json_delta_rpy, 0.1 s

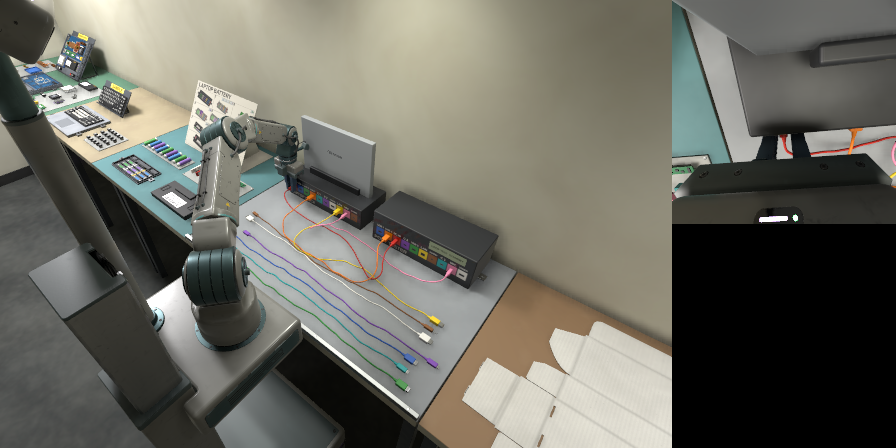R 619 363 50, 2 0 -100, -3 -100 0, 17. Base. Camera -179 -532 890, 58 49 -66, 64 -77 -1

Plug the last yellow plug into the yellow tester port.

{"arm": {"position": {"x": -0.9, "y": 0.2, "z": 2.9}, "grip": 0.23}}
